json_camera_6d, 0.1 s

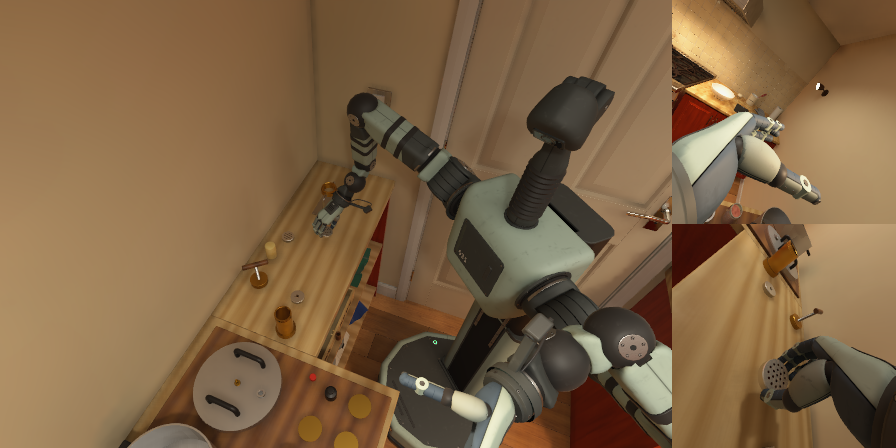R -33 22 1343, -17 60 78, -75 44 -50, 37, tips 13 14 104, 18 65 105, 4 63 105, -10 58 103. L 75 213 408, -99 -9 6, 11 -77 62, 81, tips 13 10 103, 18 -89 104, 3 -89 105, -11 -90 102. Base. Camera 1078, 0 -66 -75
{"right": {"position": [-0.033, 0.022, 1.343], "rotation": [0.644, 0.666, -0.377, -0.746, 0.437, -0.502], "gripper": 0.037, "thumb": [0.013, 0.014, 0.104], "index": [0.018, 0.065, 0.105], "middle": [0.004, 0.063, 0.105], "ring": [-0.010, 0.058, 0.103]}, "left": {"position": [0.075, 0.213, 0.408], "rotation": [0.005, -0.627, -0.779, 0.107, -0.774, 0.624], "gripper": 0.081, "thumb": [0.013, 0.010, 0.103], "index": [0.018, -0.089, 0.104], "middle": [0.003, -0.089, 0.105], "ring": [-0.011, -0.090, 0.102]}, "base": [0.000, 0.000, 0.000]}

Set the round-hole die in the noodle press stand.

{"right": {"position": [-0.031, -0.038, 1.347], "rotation": [0.577, 0.770, -0.273, -0.760, 0.384, -0.524], "gripper": 0.022, "thumb": [0.014, 0.031, 0.101], "index": [0.017, 0.055, 0.104], "middle": [0.003, 0.057, 0.104], "ring": [-0.010, 0.058, 0.103]}, "left": {"position": [0.076, 0.212, 0.408], "rotation": [0.006, -0.627, -0.779, 0.107, -0.774, 0.624], "gripper": 0.081, "thumb": [0.013, 0.010, 0.103], "index": [0.018, -0.089, 0.104], "middle": [0.003, -0.089, 0.105], "ring": [-0.011, -0.090, 0.102]}, "base": [0.000, 0.000, 0.000]}
